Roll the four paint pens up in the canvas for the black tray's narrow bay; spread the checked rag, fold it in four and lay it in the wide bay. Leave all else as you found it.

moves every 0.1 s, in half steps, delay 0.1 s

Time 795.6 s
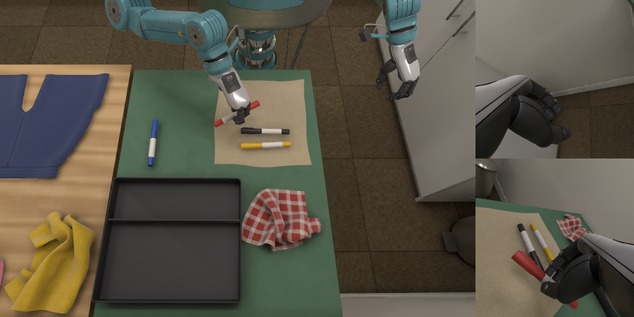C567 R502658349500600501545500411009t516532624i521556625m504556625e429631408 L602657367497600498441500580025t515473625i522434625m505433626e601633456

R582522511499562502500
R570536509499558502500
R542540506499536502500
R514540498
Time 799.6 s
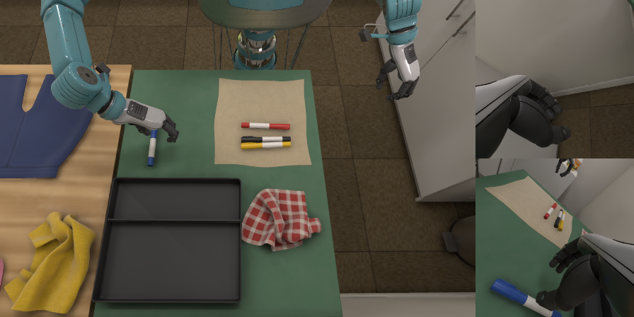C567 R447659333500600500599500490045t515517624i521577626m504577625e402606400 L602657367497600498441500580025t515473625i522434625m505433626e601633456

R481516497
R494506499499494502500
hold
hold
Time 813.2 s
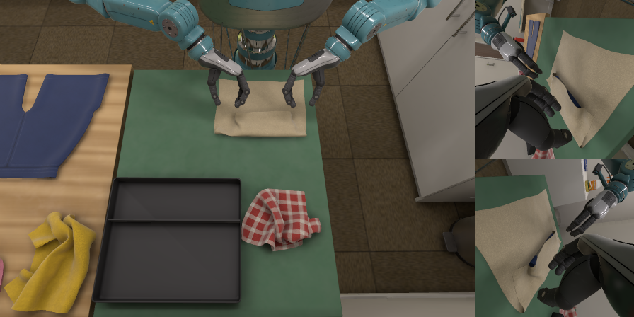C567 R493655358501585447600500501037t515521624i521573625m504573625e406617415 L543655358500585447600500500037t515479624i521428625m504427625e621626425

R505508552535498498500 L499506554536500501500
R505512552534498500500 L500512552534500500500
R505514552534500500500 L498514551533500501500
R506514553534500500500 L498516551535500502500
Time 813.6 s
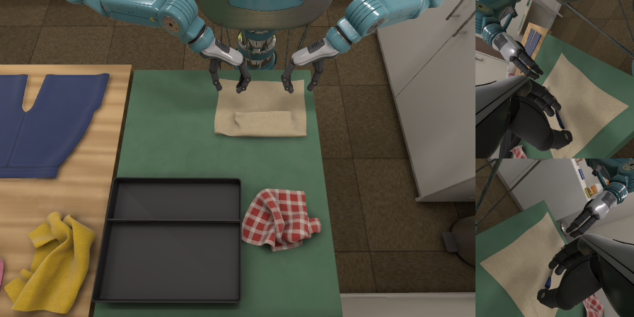C567 R494657370502595470600499501038t515520624i521573625m504573625e405616413 L543656371499596470600501500038t515480624i521427625m504427625e622625424

R505514552534500500500 L498516551536500501500
R503512542530500500500 L499512545530502500500
R503510533523500499500 L500510534522502500500
R501506519514500498500 L501506519513500500500
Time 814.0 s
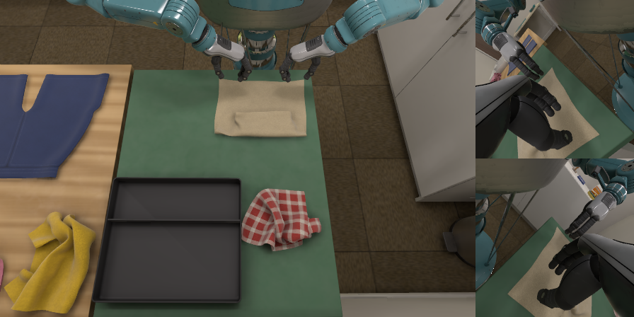C567 R495660382502600494600498500038t515520624i521573625m504573625e406617413 L542660382498600494600502500038t515480624i521427625m504427625e623625425

hold
hold
R500500500 L498500499
hold
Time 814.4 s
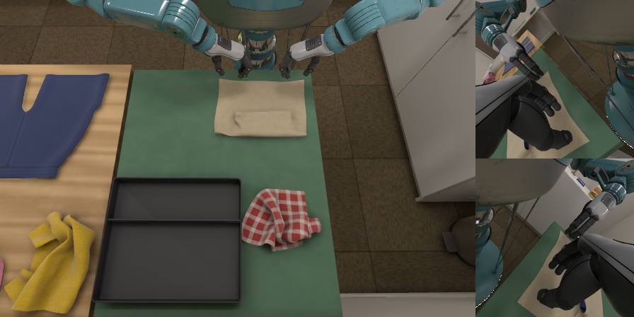C567 R495660385502600500600498500038t515520624i521573625m504573625e406617413 L542660385498600500600502501038t515480624i521427625m504427625e623625425

R501506503 L498506499
R501512503 L498512499
R501518503500502500500 L496518500500502500500
R501524503 L496524500500504500500
R499530502500502500500 L498530499
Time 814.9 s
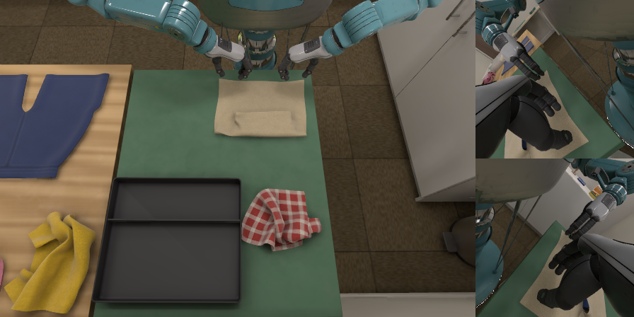C567 R495663385502600500600498500038t515520624i521573625m504573625e406617414 L542663385498600500600502500038t515480624i521427625m504427625e622625425

R500532500 L500532500
R500528500 L500528500
R500522500 L500522500e494506512
R500512500 L500512500
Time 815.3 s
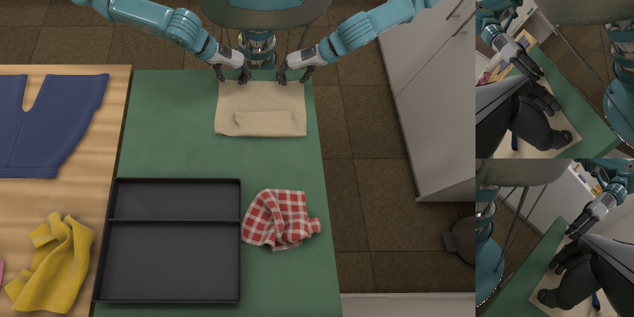C567 R495669385502600500600498499038t515520624i521573625m504573625e407619416 L542669385498600500600502499038t515480624i521427625m504427625e621626426

hold
hold
R500504500 L500506500
R500502500t500502501i500498500m500497500 L500504500t500497500i500503500m500503500
R503502499t500504500i500497500m500498500 L497502501t501494499i500504499m500502499
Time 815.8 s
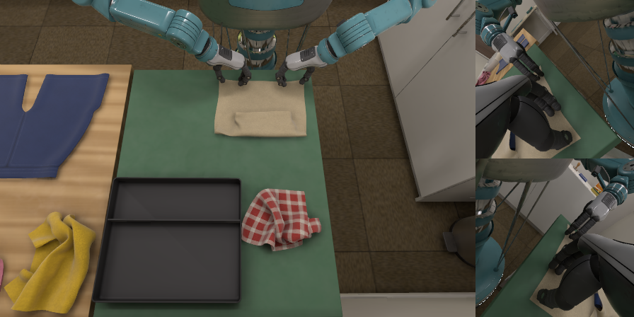C567 R495670385502600500600498499038t515520624i521573625m504573625e407619416 L541670385499600500600501499038t515480624i521427625m504427625e620627427

R504502500t501514497i500491498m500495498 L496502500t501484497i499510498m500505499
R508504502t502525493i499485496m500492497 L491502500t502474493i499515496m500508498
R509502500t500501500i500499500m500498500 L491502500t502476493i499514496m500508498
R507500499t499497503i500501502m500498502 L493500501t502483495i500511497m500508498
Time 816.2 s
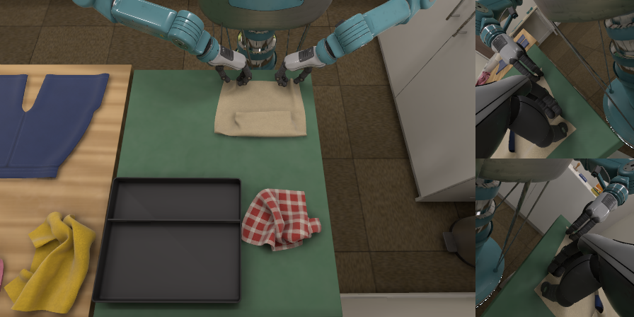C567 R496670385502600500600498499013t517536621i521562623m504566623e408620416 L540670385498600500600502499010t516462620i520440623m504434624e619627427

R507500499t498493504i501503503m500499502 L493500501i500507499m500506499
R507500499i500498501m500496501 L491500500t501493498i500508498m500505499
R507502499t499503500i500495500m500495500 L492500498t501492497i500509497m500504499
Rt500504499i500497499m500499499 Lt501490496i500511496m500505499
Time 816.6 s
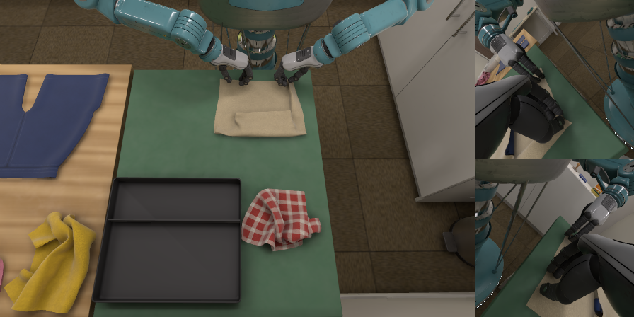C567 R498670385502600500600498499020t515529625i521564626m504565626e409621415 L538670385498600500600502499000t517456620i521443623m504440623e618628427

Rt501515496i500491497m500496498 Lt501489496
Rt502523492i499486495m500494497 Lm500505499
Rt502524491i499485495m500492498 Lt501488495i499512496m501506498
Rt502515493 Lm501506499
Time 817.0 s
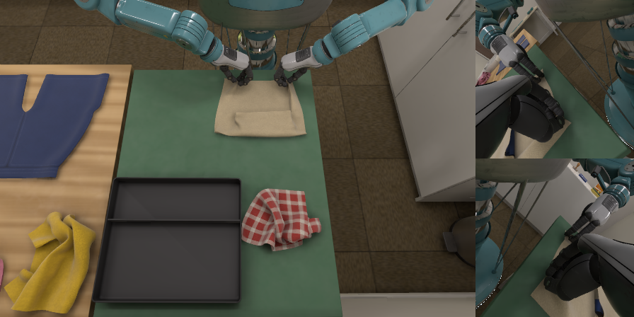C567 R498670385502600500600498499000t516543621i521555623m504559623e410621415 L538670385498600500600502499000t517455620i522443623m504442623e618628426

Rt502514494 L500498500t501488495
Rt502515494i500488496m500497499 Lt502488495i498513495m500504499
Lt502487495
Rt502515493i499487495m500497499 Li498514495m500505499
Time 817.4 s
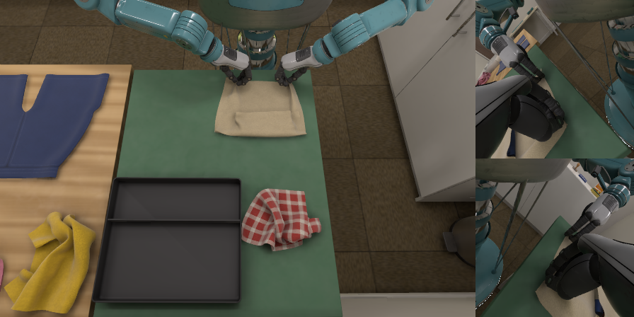C567 R498670385502600500600498499000t516545621i521555624m504555623e410621415 L538670385498600500600502499000t515454620i522444624m504445623e618628426

Rt502516493i498487495m500496499 Lt503487494m500505498
Lt503486494i499515494
Ri499486494 Li499515494m500506498
Rt503517493m501496499 Li499516493
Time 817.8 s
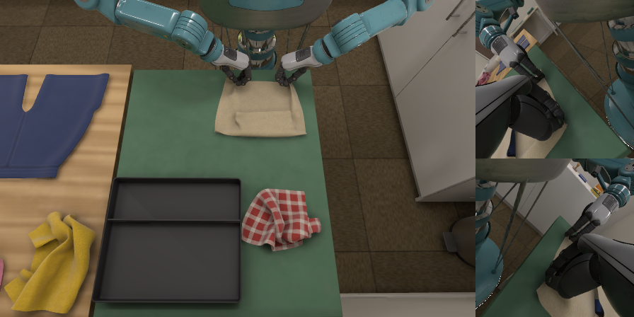C567 R498670385502600500600498499000t515545621i520555624m504554623e410621415 L538670385498600500600502499000t515454620i521444625m504445623e618628426

Ri500485494 Lt503485494
Rt503517492i499485494
Rm500495498
Rt502518492m500494498 Lt503484493i499517493m501506497
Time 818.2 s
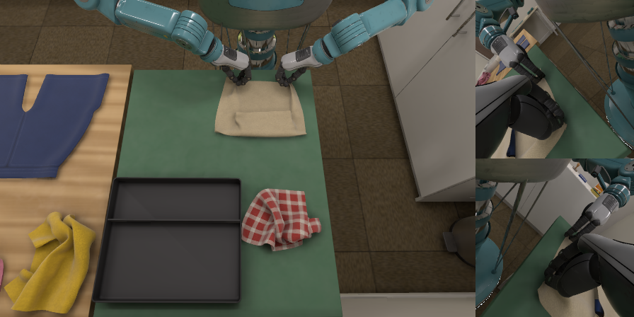C567 R498670385502600500600498499000t515545622i521555625m505554624e410621415 L538670385498600500600502499000t514454621i520443625m504446624e618628426

hold
Ri499484494
Ri499484493
Rt504519491m500494497 L500502500
R500500500i501483493
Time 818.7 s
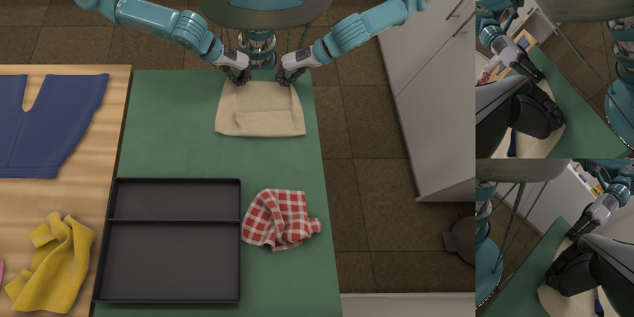C567 R498670385502600500600498499000t514545622i519555625m504554624e410621415 L538670385498600500600502499000t514454621i519443625m504446624e618628426

hold
hold
Rm501493497
Rt504519491i496490495
